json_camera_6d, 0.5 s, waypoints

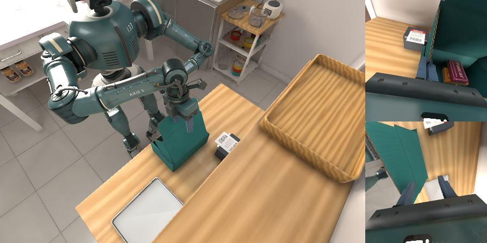R 1 8 630, 11 65 75, 67 51 -54, 58. L 49 -10 856, 64 76 -6, -72 58 -38, 3. Base. Camera 837, 3 -53 -85
{"right": {"position": [0.001, 0.008, 0.630], "rotation": [0.730, -0.566, 0.384, 0.675, 0.506, -0.537], "gripper": 0.058}, "left": {"position": [0.049, -0.010, 0.856], "rotation": [0.251, -0.289, -0.924, -0.722, 0.580, -0.377], "gripper": 0.003}, "base": [0.000, 0.000, 0.000]}

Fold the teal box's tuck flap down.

{"right": {"position": [-0.020, 0.006, 0.665], "rotation": [0.729, -0.569, 0.381, 0.680, 0.541, -0.494], "gripper": 0.058}, "left": {"position": [0.050, -0.008, 0.858], "rotation": [0.250, -0.275, -0.928, -0.722, 0.586, -0.369], "gripper": 0.005}, "base": [0.000, 0.000, 0.000]}
